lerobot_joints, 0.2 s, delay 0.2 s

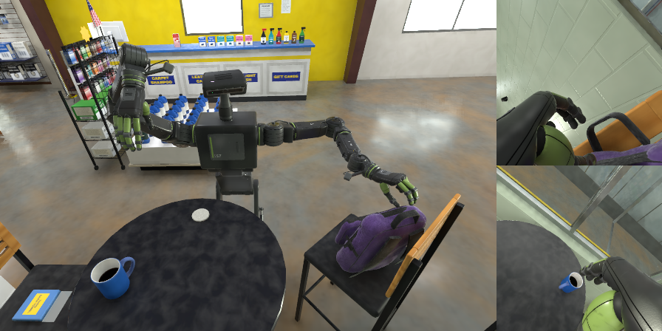R joints 137 31 -78 69 -88 109 -140, 456 -184 397, 0 0 -100, 100 0 0, 96, tips 15 -12 123, 21 106 124, 4 106 125, -13 107 122, -28 104 102. L joints 97 109 -99 108 -1 -36 90, 432 667 97, 62 45 -64, -52 -38 -77, 44, tips 15 -17 125, 24 -76 126, 6 -76 125, -10 -40 66, -21 -39 60. Torso joints 461. Camera 1097 154 744, -81 -4 -58, -3 100 -4
{"right_j1.pos": 137.0, "right_j2.pos": 30.6, "right_j3.pos": -77.7, "right_j4.pos": 69.4, "right_j5.pos": -87.8, "right_j6.pos": 109.3, "right_j7.pos": -139.8, "right_grip.pos": 100, "right_thumb_x.pos": 14.9, "right_thumb_y.pos": -12.0, "right_thumb_z.pos": 123.1, "right_index_x.pos": 21.1, "right_index_y.pos": 105.6, "right_index_z.pos": 124.2, "right_middle_x.pos": 3.9, "right_middle_y.pos": 106.3, "right_middle_z.pos": 125.3, "right_ring_x.pos": -12.6, "right_ring_y.pos": 106.7, "right_ring_z.pos": 121.6, "right_little_x.pos": -28.1, "right_little_y.pos": 104.4, "right_little_z.pos": 102.2, "left_j1.pos": 96.5, "left_j2.pos": 109.2, "left_j3.pos": -99.2, "left_j4.pos": 108.2, "left_j5.pos": -1.0, "left_j6.pos": -35.5, "left_j7.pos": 89.6, "left_grip.pos": 45, "left_thumb_x.pos": 15.1, "left_thumb_y.pos": -17.4, "left_thumb_z.pos": 124.5, "left_index_x.pos": 23.8, "left_index_y.pos": -76.0, "left_index_z.pos": 125.5, "left_middle_x.pos": 6.3, "left_middle_y.pos": -76.0, "left_middle_z.pos": 125.1, "left_ring_x.pos": -9.5, "left_ring_y.pos": -40.2, "left_ring_z.pos": 66.1, "left_little_x.pos": -21.4, "left_little_y.pos": -38.9, "left_little_z.pos": 59.6, "t1.pos": 461.5}

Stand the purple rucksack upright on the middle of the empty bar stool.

{"right_j1.pos": 137.0, "right_j2.pos": 30.6, "right_j3.pos": -77.7, "right_j4.pos": 69.4, "right_j5.pos": -87.8, "right_j6.pos": 109.3, "right_j7.pos": -139.8, "right_grip.pos": 100, "right_thumb_x.pos": 14.9, "right_thumb_y.pos": -12.0, "right_thumb_z.pos": 123.1, "right_index_x.pos": 21.1, "right_index_y.pos": 105.6, "right_index_z.pos": 124.3, "right_middle_x.pos": 3.9, "right_middle_y.pos": 106.3, "right_middle_z.pos": 125.3, "right_ring_x.pos": -12.6, "right_ring_y.pos": 106.7, "right_ring_z.pos": 121.6, "right_little_x.pos": -28.1, "right_little_y.pos": 104.3, "right_little_z.pos": 102.2, "left_j1.pos": 96.5, "left_j2.pos": 109.1, "left_j3.pos": -99.1, "left_j4.pos": 108.4, "left_j5.pos": -0.9, "left_j6.pos": -35.9, "left_j7.pos": 89.6, "left_grip.pos": 46, "left_thumb_x.pos": 14.9, "left_thumb_y.pos": -17.5, "left_thumb_z.pos": 124.5, "left_index_x.pos": 23.8, "left_index_y.pos": -76.0, "left_index_z.pos": 124.8, "left_middle_x.pos": 6.3, "left_middle_y.pos": -75.8, "left_middle_z.pos": 125.0, "left_ring_x.pos": -9.6, "left_ring_y.pos": -40.1, "left_ring_z.pos": 66.0, "left_little_x.pos": -21.2, "left_little_y.pos": -39.0, "left_little_z.pos": 59.7, "t1.pos": 461.5}
